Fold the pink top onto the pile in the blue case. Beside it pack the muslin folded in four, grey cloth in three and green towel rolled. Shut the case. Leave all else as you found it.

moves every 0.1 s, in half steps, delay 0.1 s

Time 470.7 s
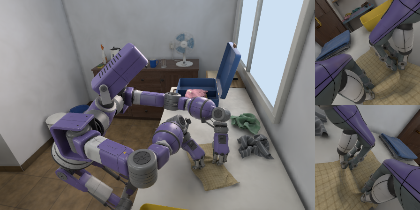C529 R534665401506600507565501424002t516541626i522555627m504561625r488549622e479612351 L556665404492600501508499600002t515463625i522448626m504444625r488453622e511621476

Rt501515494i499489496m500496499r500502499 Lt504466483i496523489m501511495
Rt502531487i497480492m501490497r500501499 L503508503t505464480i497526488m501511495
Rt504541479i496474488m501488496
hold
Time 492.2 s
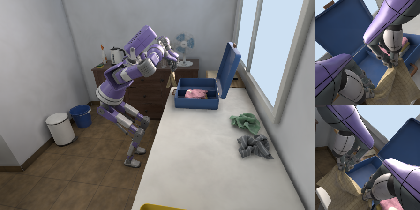C529 R520619600499600505597500523000t514545625i522555627m504557624r488548621e476584519 L524619621498600495414500551000t515461624i522448626m505449624r488453622e503594708

R528546492e506522495 L529544494
R541532490e508520500 L540534492e508514494
R552522489e510518503 L552524489e512508489
R557516486 L556516488e511504485
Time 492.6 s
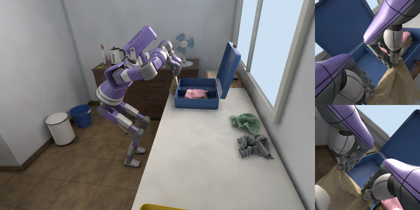C529 R526626598499600505597500523000t514545625i522555627m504557624r488548621e477588519 L530626620497600495414500551000t515461624i522448626m505449624r488453622e504598708

R557516486 L556514488e514510481
R554516488 L556516488e515510479
R552520487 L554520489
R552524487 L552522489
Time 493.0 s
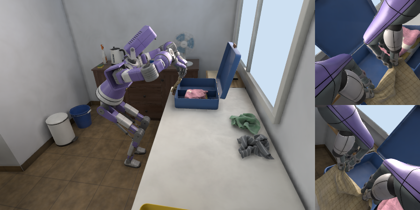C529 R539630596498600505597500523000t514545625i522555627m504557624r488548621e480592521 L543630617497600495414500551000t515461624i522448626m505449624r488453622e508600704

R552528489 L552526489
R550530488 L551528491
R548532488 L549532490
R545532489 L547532490
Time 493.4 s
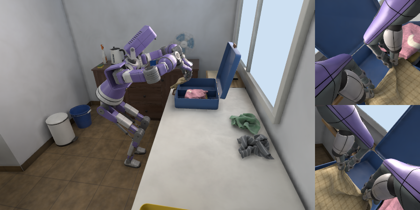C529 R549636593498600505597500523000t514545625i522555627m504557624r488548621e483597523 L553636615497600495414500551000t515461624i522448626m505449624r488453622e510604700

R545534489 L547534490
R545536489 L545536491
R543540490e511520512 L542540492
R538540491e512516514 L540540492
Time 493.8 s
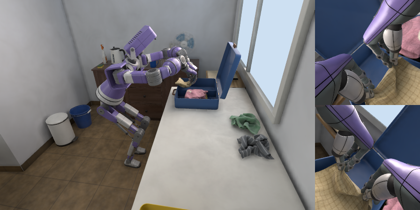C529 R557643592498600505597500523000t514545625i522555627m504557624r488548621e486600525 L562643613497600495414500551000t515461624i522448626m505449624r488453622e512607697

R538540491 L540540492e511512478
R538542491 L540540492
R541542490 L542540492
R541540490 L542540492
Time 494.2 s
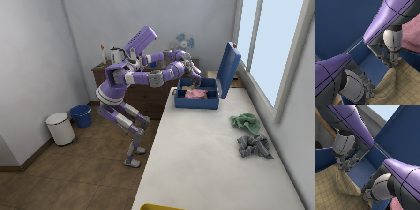C529 R566653589498600505597500523000t514545625i522555627m504557624r488548621e489606529 L571653611497600495414500551000t515461624i522448626m505449624r488453622e515611691

R540538492 L540538492
R534532492 L534532492
R525524493 L527524494
R514512496 L515512498
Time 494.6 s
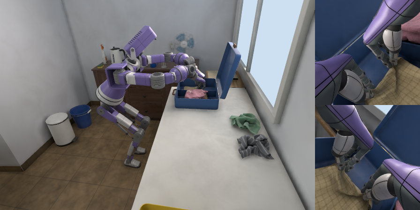C529 R574660588498600505597500523000t514545625i522555627m504557624r488548621e491611533 L578660609497600495414500551000t515461624i522448626m505449624r488453622e517615687

L506502500
L502498501
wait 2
R505504497 L506504500
R511506497 L511506499500498500500
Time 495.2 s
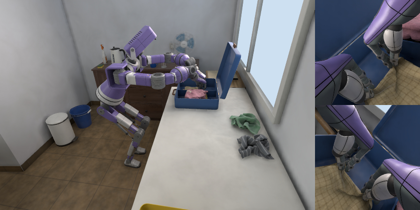C529 R574660588499600505597500523000t514545625i522555627m504557624r488548621e492611533 L579660609498600495414500551000t515461624i522448626m505449624r488453622e517615686

R514508496 L515508498
R514508496 L513508498
L509506499
hold
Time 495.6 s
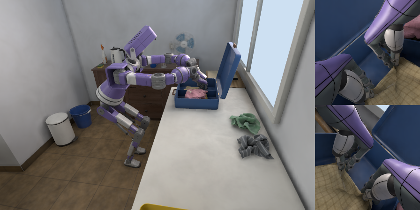C529 R577662587499600505597500523000t514545625i522555627m504557624r488548621e492612535 L582662608497600495413500550000t515461624i522448626m505449624r488453622e517616684

hold
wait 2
R503502499t506537481i497473488m501491496r500501500 L502500501t504466482i496523489m500507496r500499500
R506500500t504521490i498485493m501498498r499507501 L504500499t502480491i498510496m499500499r499492501
R508500500t501494498i499503498m500507500r499517501 L507500498t500502499i499493499m499488501r499483501
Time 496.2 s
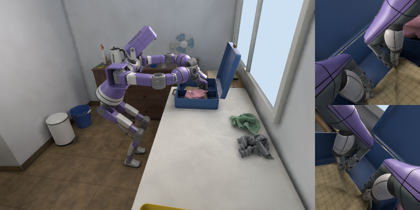C529 R577662587499600505597500523000t514545625i522555627m504557624r488548621e493612536 L582662608497600495414500550000t515461624i522448626m505449624r488453622e517616683

R508500500t501483500i499512500m500511501r500520500 L509500497t500515500i499484500m499487500r500481500
R509500499t502477500i499515499m500511502r501514500 L508498496t500518501i499483500m500484501
R508498500t501482500i500512499m500506501 L506498495i499488499m500491501r501492499
R508498500t500493500i500504499r500502500 L506498495500502500500t500505500i500496499
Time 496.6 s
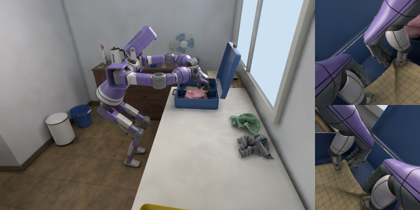C529 R579662587499600505597500523026t515527624i521567626m504569626r487568622e493612537 L584662608497600495413500550027t515474624i521432626m504432625r487433622e518616682

R508498502 L508498494
R508500502 Lt500499500
R506500500t500501500 L505498497i500501500
hold
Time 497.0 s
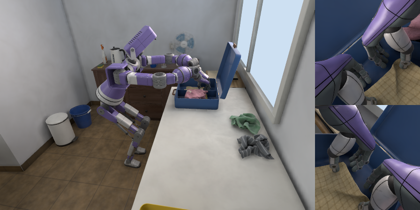C529 R581661587499600505597500523031t515524624i521569625m504569626r487570622e494613539 L585661607497600495414500551031t515476624i521430625m504431625r488430622e518616681

hold
hold
R506480500e502484507 L507482498
R511460499e505474512 L512464495502500501500
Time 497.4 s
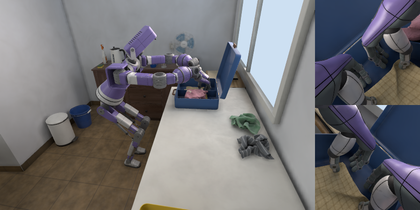C529 R581661587499600505597500523030t515524624i521569625m504569626r487570622e494612539 L585661607497600495414500551030t515476624i521431625m504431625r488430622e518615680

R508442500 L509444497503502499500
R498436499498498499500 L499436502503504499500e501464498
R486428498496496499500 L489428509503508497500
R472430495494496498500 L476430516505510497500
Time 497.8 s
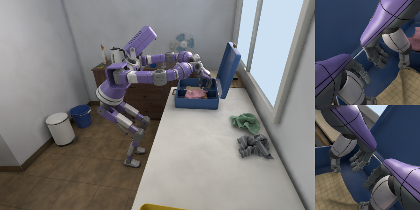C529 R582651587499600505597500524030t515524624i521569625m504569626r487570622e495607541 L587651607498600497415500552030t515476624i521431625m504431625r488430622e519610678

R462438494494498498500 L468438521505510497500
R456438493496496499500 L463440524505510497500
R451446489497496501500e478466464 L459444525504510501500
R448452486497496503500e473466464 L455450524501510503500
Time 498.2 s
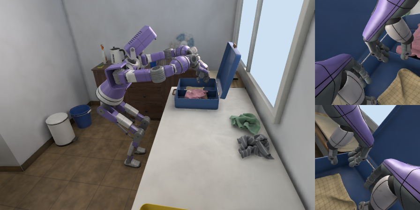C529 R574636585500600501596499527030t515524624i521569625m504569626r487570622e490598533 L580636611500600500419500559030t515476624i521431625m504431625r488430622e516603686

R445456483 L453456523501510503500
R440462479499498504500 L450462526503510503500
R438464478501498504500 L450464524503508503500
R438472477501496504500 L450472524501506503500e480484536
